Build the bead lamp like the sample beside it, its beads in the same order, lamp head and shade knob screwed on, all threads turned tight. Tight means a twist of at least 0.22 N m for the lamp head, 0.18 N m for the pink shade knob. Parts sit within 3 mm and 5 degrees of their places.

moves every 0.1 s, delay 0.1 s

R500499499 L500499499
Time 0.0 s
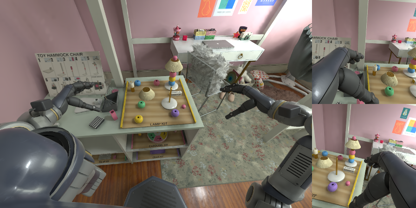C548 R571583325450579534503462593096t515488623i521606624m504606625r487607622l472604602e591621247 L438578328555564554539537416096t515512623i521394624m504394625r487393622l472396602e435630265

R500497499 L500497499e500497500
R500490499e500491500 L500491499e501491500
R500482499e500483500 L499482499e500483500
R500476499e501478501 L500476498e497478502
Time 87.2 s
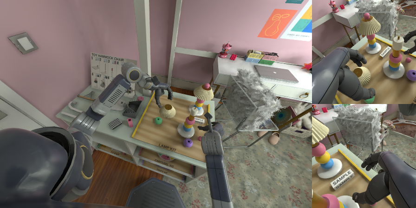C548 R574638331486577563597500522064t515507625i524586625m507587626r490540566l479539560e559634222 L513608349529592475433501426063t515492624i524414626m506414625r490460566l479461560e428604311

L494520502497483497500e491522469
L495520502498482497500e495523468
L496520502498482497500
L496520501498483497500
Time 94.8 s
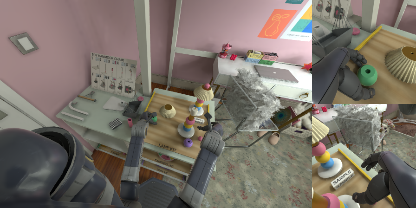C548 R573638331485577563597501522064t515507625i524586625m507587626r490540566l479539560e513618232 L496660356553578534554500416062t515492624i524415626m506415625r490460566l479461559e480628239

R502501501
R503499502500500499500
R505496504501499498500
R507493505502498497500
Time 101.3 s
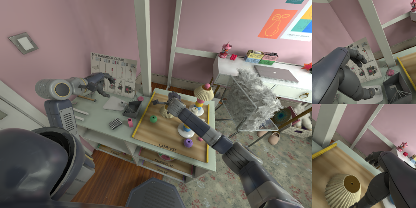C548 R524640374498596529515471595096t515482619i521610621m504610623r488612619l472609599e582608280 L442593357526591533489537408062t515492624i524414626m506415625r490460566l479461559e424622278

R501507501t500500501i500500501m500500501
Rt500503501i500501500m500501500 L502501501500500500500
Rt500508503i499500500m500500499
R502503501t500501500i500501499m500501499r500501499l500501499
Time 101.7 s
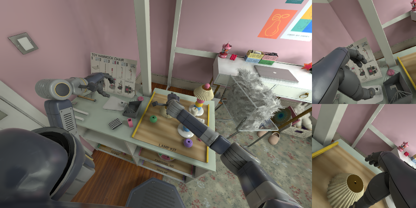C548 R523642374498595530515471595096t515483620i521610622m504610623r488611620l472608600e580609280 L442593357525591534489537408062t515492624i524414626m506415625r490460566l479461559e423622278

R501512501m500501500
R501523500
R501529500m500501500
R501529500t500503502i500497502m500496502r500495502l500496503
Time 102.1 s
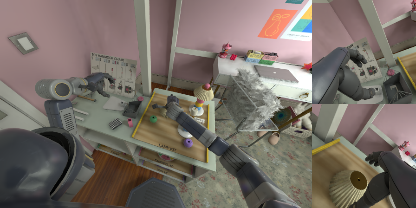C548 R523649374498595530514471595096t515483620i521611621m504611623r488612619l472609599e580610279 L442593357525591534489537408062t515492624i524414626m506415625r490460566l479461559e423622278

R501524500t500511504i500490504m500488502r500488503l500490506
R501518500i500489504m500488502r500488503
R502511500t500511502i500490502m500490501r500492501l501492504
Rt500506501i500493501r500495500
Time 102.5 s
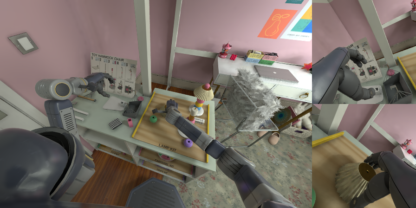C548 R523658374498595530514471595094t515492624i521601625m504601625r488601622l472600604e577613277 L442593357525591534489537408062t515492624i524414626m506415625r490460566l479461559e423622278

Rt500494498i500498501m500498501r500495500l500497502
Rt500496499i500496502m500497501r500495500l500497502
R501503499t500498499e498497504
R501502492i500495501
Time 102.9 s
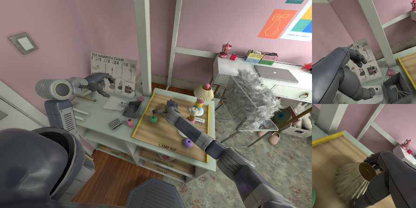C548 R523658374498595530514470594096t515490623i521600625m504601625r488595622l472596607e577613277 L442593357525591534489537408062t515492624i524414626m506415625r490460566l479461559e423622278

R501502483500501500500t500505502i500491500m500492500r500495500l500496502
R500502472500502500500t500506503i499491500r500494500l500495502
R500502464t500507503i499493500
R498503461499502500500m500496500e501515477
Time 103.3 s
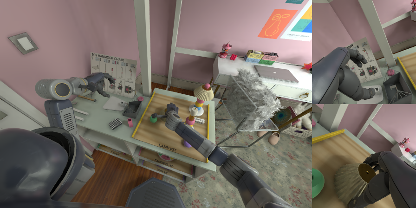C548 R523657365498595530516470594091t515490624i521596625m504596625r488590622l472591608e580616272 L442593357525591534489537408062t515492624i524414626m506415625r490460566l479461559e423622278

R496504459499502500500t500506501m500497500e499515478
R493504459500502500500e496515477
R492503460500502500500e493514477
R490503460500502500500e490512478 L502501501
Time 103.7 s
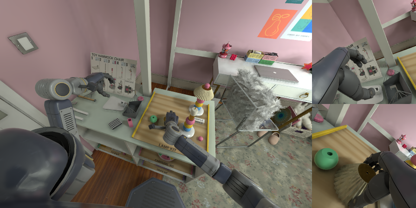C548 R520657347499595530519470594091t515490624i521596625m504596625r488589621l472590609e581623260 L442593357525591534489537408062t515492624i524414626m506415625r490460566l479461559e423622278

R488503460500502500500e488511480
R487503461499502500500e487510482
R486503462499502500500t499505501i500496500m500498500e486509485
R485503463500502500500t500502500i500499500m500499500r500499500e486507488
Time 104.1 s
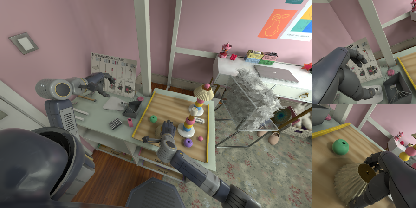C548 R515658330500595530522471593091t515490623i521596625m504596625r488589621l472590609e578629249 L442593357525591534489537408062t515492624i524414626m506415625r490460566l479461559e423622278

R485503465500502500500t500499500i500501500m500501500r500501500l500501500e486505492
R487503471t501498500i500502500m500502500r500502500l500502499e488503497
R492503480500501500500t501497499i500503500m500504500r500504500l500504499
R497503489t501496499i500504500m500504500r500505500l500505498
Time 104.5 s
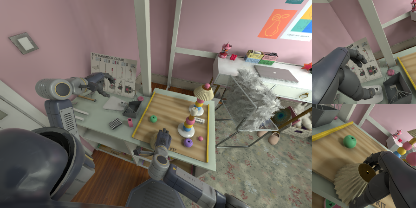C548 R507658316500595530524471593095t515488623i521598625m503598625r488591621l473590609e574631243 L442593357525591534489537408062t515492624i524414626m506415625r490460566l479461559e423622278

Rt500492496i500513497m500512498r500516498l499517492
Rt500496498i500510497r500515498l500514493
Rr500512498
R504502499500500499500t499500500i500502499m501503499r500507498l500504497
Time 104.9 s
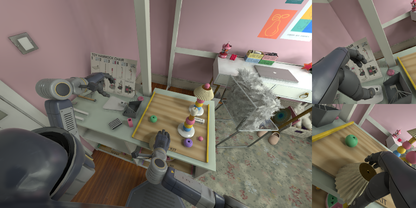C548 R506658314501595530525471592096t515481620i521609622m503609624r488606620l472605602e573631242 L442593357525591534489537408062t515492624i524414626m506415625r490460566l479461559e423622278

R504503495505500498500r500504499l500503498
R503505492511500497500e500500496
R502508493513500497500t500501500
R502509496513500497500t501501500
